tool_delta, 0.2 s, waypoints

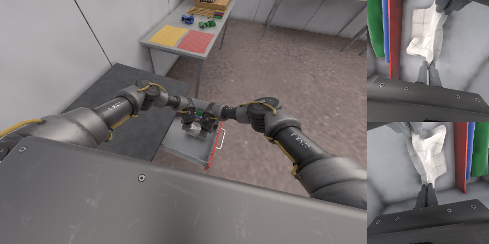R 145 792 368, 5 99 13, 37 -14 92, 3. L 37 793 411, 5 99 13, -37 14 -92, 7. Base. Head 12 60. Camera 1524, 0 87 50, 100 0 0

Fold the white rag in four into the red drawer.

R500487505500500500497 L500512505500500500498 B500500500
